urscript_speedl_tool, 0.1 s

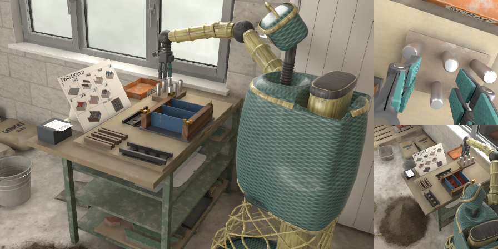R -94 746 2227, 0 100 -1, 44 1 90, 53. Base. Camera 1654, 2 43 90, 100 -5 0

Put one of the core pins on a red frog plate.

speedl(in_tool([0.015, 0.028, 0.006, 0.00, 0.00, 0.00]), a=5)
rq_move(135)
set_base([0.000, 0.000, 0.00])
